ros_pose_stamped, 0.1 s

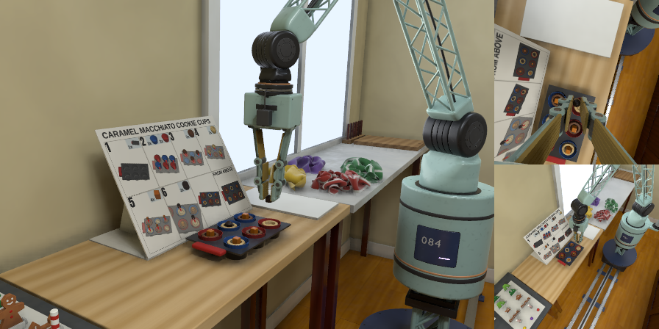R 613 -346 108, -2 -2 -100, -10 100 -1, 18. Base. Camera 1518 131 397, -84 -50 -21, -52 85 2
pose: {position: {x: 0.6128, y: -0.3463, z: 0.1080}, orientation: {x: 0.048, y: -0.999, z: 0.007, w: 0.009}}
gripper: {position: 0.0176}
base: {forward: 0.0000, left: 0.0000, turn_left: 0.000}

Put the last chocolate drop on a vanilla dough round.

pose: {position: {x: 0.6330, y: -0.3323, z: 0.0978}, orientation: {x: 0.048, y: -0.999, z: 0.002, w: 0.000}}
gripper: {position: 0.0121}
base: {forward: 0.0002, left: 0.0000, turn_left: 0.000}
